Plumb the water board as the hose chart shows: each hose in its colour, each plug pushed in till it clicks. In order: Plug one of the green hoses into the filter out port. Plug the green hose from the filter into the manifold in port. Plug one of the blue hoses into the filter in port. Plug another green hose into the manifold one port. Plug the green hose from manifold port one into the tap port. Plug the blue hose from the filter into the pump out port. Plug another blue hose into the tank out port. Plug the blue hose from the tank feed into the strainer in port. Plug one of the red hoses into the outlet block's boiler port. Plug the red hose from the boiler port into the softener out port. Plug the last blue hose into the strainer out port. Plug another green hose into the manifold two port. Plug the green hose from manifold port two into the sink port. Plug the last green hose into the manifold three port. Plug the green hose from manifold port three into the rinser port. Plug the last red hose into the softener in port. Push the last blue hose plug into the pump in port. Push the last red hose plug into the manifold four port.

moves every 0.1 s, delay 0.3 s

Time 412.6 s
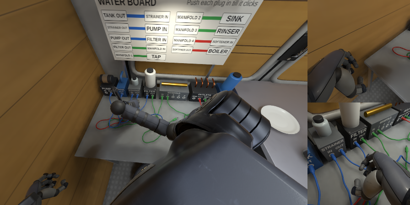C555 R458651347460586533580515558014t517527606i517567608m507544574r490540566l478539560e531632295 L401640248522587545590500457014t517473606i517433608m507457575r490460566l478461559e439610140 E457554

R485493469504471498500e517498508
R486493469504471498500e516496510
R488493471504471499500e517495513
R494495476504471500500e523493517
R501497482503470500500e530489521
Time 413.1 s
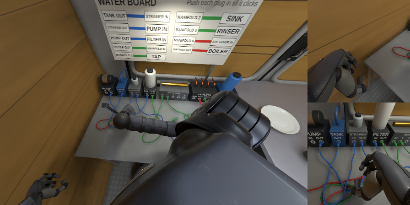C555 R450648330452586515542507591014t517527606i517567608m507544574r490540566l478539560e539631297 L401640248522587545590500457014t517473606i517433608m507457575r490460566l478461559e439610140 E457554

R510499489501470500500e539482527
R517501495500470501500e546473532
R522502499500470501500e549465535
R524502501500471501500e546457536
R523502502499470500500e540452535
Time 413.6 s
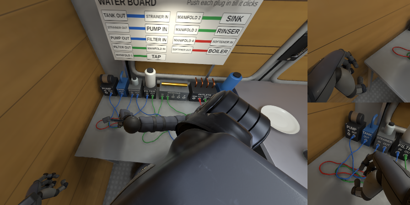C555 R449645317451587493486500599014t517527606i517567608m507544574r490540566l478539560e553626308 L401640248522587545590500457014t517473606i517433608m507457575r490460566l478461559e439610140 E457554

R523502502499470500500e532449533 L500500500
R523503502499470500500
R523503502499470500500
R522502502499472501500
R520501502500474501500
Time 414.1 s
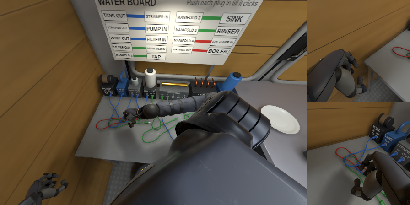C555 R463647315465587465430500571014t517527606i517567608m507544574r490540566l478539560e578597329 L401640248522587545590500457014t517473606i517433608m507457575r490460566l478461559e439610140 E457554

R519501502500476500500
R517502502500477500500
R517502502500477500500
R519502501500474500500
R521503500499471500500
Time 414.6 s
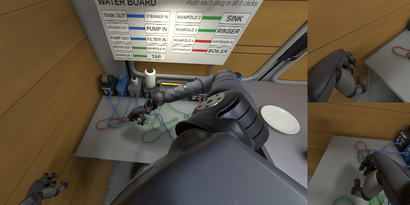C555 R474648314484587453405500532014t517527606i517567608m507544574r490540566l478539560e580580338 L401640248522587545590500457014t517473606i517433608m507457575r490460566l478461559e439610140 E457554

R521503501499469500500
R521503503500469501500
R522504506500470501500e486504506
R523506508500470500500
R523507509500470499500
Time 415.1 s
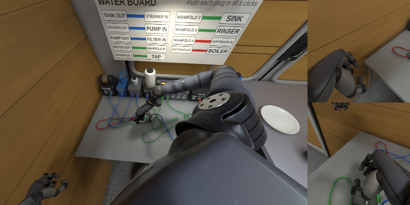C555 R487650315512587451403500476014t517527606i517567608m507544574r490540566l478539560e576580340 L401640248522587545590500457014t517473606i517433608m507457575r490460566l478461559e439610140 E457554

R524507508500470499500
R524507508501470499500
R524507508501470500500
R524506508500469500500
R524507508500469499500
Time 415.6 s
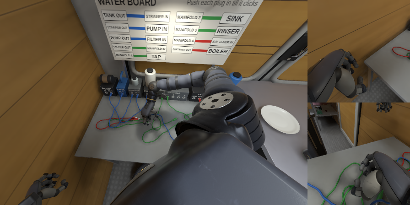C555 R500653319534587463427499432014t517527606i517567608m507544574r490540566l478539560e570582343 L401640248522587545590500457014t517473606i517433608m507457575r490460566l478461559e439610140 E457554

R524507508501470499500e488500504
R522506507501473499500e491496505
R513503504501484500500
R504501501
hold
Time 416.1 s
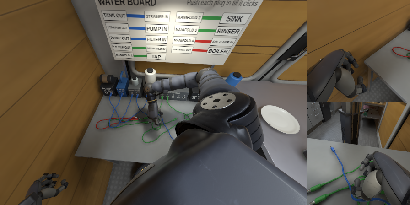C555 R515657325549587490481499402014t517527606i517567608m507544574r490540566l478539560e562584345 L401640248522587545590500457014t517473606i517433608m507457575r490460566l478461559e439610140 E457554

hold
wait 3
R500501500
hold
hold
R501500500500498500500
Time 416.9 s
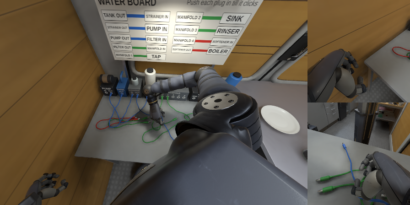C555 R517658326549587495490500401014t517527606i517567608m507544574r490540566l478539560e562584345 L401640248522587545590500457014t517473606i517433608m507457575r490460566l478461559e439610140 E457554

R511502503500487500500
R521505506500476500500
R524506506500472500500
R522505506500473499500
R519504505500478499500
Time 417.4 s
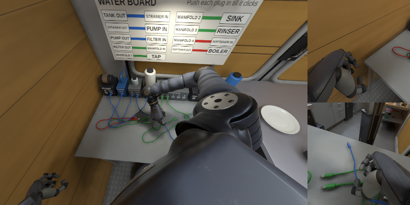C555 R522659327549587504509500400014t517527606i517567608m507544574r490540566l478539560e562584345 L401640248522587545590500457014t517473606i517433608m507457575r490460566l478461559e439610140 E457554

R514503504500484500500
R508502502500492500500
hold
hold
hold
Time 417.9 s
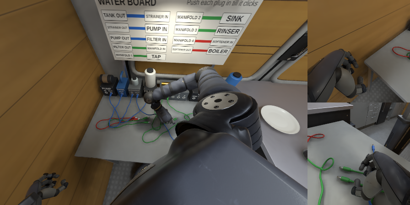C555 R531661330545587521543500410014t517527606i517567608m507544574r490540566l478539560e563584345 L401640248522587545590500457014t517473606i517433608m507457575r490460566l478461559e439610140 E457554

R507509503500499500500
R514518506
R516523507500499500500
R515525506500498500500
R510523504
R505519501
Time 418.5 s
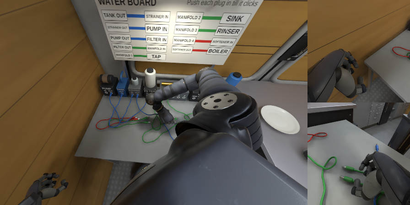C555 R534665332545587522544500410014t517527606i517567608m507544574r490540566l478539560e564584344 L401640248522587545590500457014t517473606i517433608m507457575r490460566l478461559e439610140 E457554

R501517500
R500514500e493505500
R500508500
Rt501504500i500497501
Rt501505500i500497501
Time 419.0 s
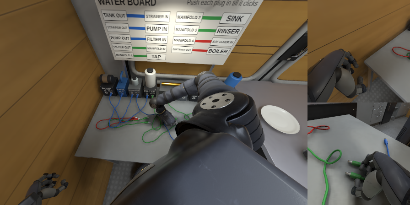C555 R539677334545587522546499411014t517527606i517567608m507544574r490540566l478539560e563589343 L401640248522587545590500457014t517473606i517433608m507457575r490460566l478461559e439610140 E457554

R502505502t500504500i500497501
Rt500503500i500497501
Ri500497501
Rt500502500i500496501
Rt499498500i499500500
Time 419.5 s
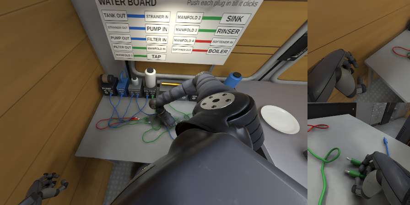C555 R538678333545587521545498411008t518531606i518563606m507544574r490540566l478539560e562589343 L401640248522587545590500457014t517473606i517433608m507457575r490460566l478461559e439610140 E457554

Rt500502499i501497499m500500499r500500499l501500499
Rt500506497i501493497m500500497r500500497l501500497
Rt500509497i501491496
Rm500500497r500500497l501500497
Rm500500497r500500497
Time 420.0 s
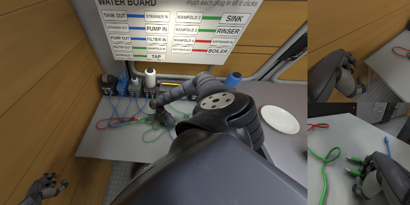C555 R538679334545587523546500411004t518533605i519560607m507544574r490540565l479539559e562589343 L401640248522587545590500457014t517473606i517433608m507457575r490460566l478461559e439610140 E457554

Rm500500497l500500498 L500500500
Rt501508497m500500497r500500497l500500498
hold
Rm500500497r499500497l500501498
hold
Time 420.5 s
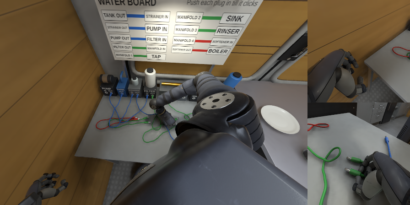C555 R539679334545587523546500411002t518534605i518559607m507544569r491540561l479539555e562589343 L401640248522587545590500457014t517473606i517433608m507457575r490460566l478461559e439610140 E457554

R500499500t501510496i502490496m500500497r500501498l500501498
R500489500t501511495i502489495m500500497
R500476501t501510495i502490495m500501498r500501499l500501499
R500464502501497501500t500506498i501494497m500501498r499501499l500501499
R500459503502493501500t500505498i501495497
R500467507503486502500i501494497r500502499
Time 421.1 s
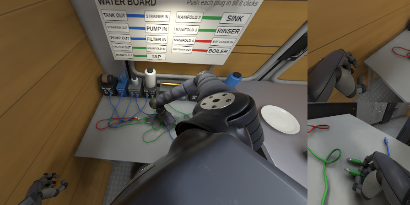C555 R539674334544587523546500411002t518534605i518558607m507544563r490541557l479541551e564586343 L401640248522587545590500457014t517473606i517433608m507457575r490460566l478461559e439610139 E457554

R500479511504479504500t501507497i502493496
R501489513504475505500t500506497i501494497
R501497514504473506500t501505498
R501500514504473507500m500500501
R502501514503473507500
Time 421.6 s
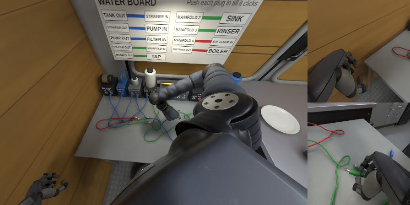C555 R538659339529587539570508430003t518534606i519559607m507545562r490543556l478542551e571578344 L401640248522587545590500457014t517473606i517433608m507457575r490460566l478461559e439610140 E457554

R501501515502473507500
R501502518502475507500t500506497
R502507525501478506500t500507497i501493497
R503512531499482505500t500506497i501494497
R503515533498489503500t501507497i501493497
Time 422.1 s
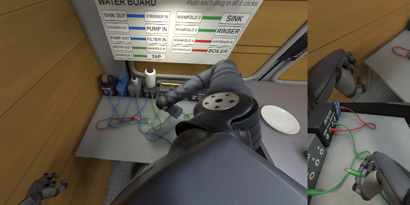C555 R537659347497587550593521469003t518534606i518559607m507545563r490543556l478542551e577573342 L401640248522587545590500457014t517473606i517433608m507457575r490460566l478461559e439610140 E457554

R503516531499495502500t501509496i501491496
R502514527499498501500t501510495i502490495
R502511521t501511494i502489494
R501506511t502512493i503488493 L500500500
Rt502510495i502490494
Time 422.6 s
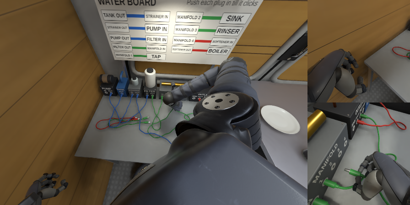C555 R538667363479587546596527491003t518534606i518558608m507545563r490543556l478542551e582569340 L401640248522587545590500457014t517473606i517433608m507457575r490460566l478461559e439610140 E457554

Rt501506497i499494496m500500499
Rt501505498i496495497
hold
Rt501505498i501495498
hold
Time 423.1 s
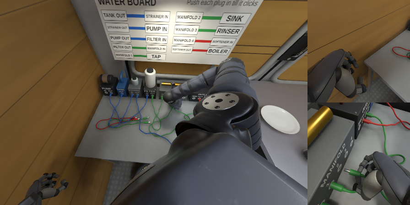C555 R539669368479587545596528491003t518534606i518558607m507545562r490543556l478542551e581570341 L401640248522587545590500457014t517473606i517433608m507457575r490460566l478461559e439610140 E457554

hold
R500500504499498500500
R500500507498497500500
R500500507
R500500505499500501500
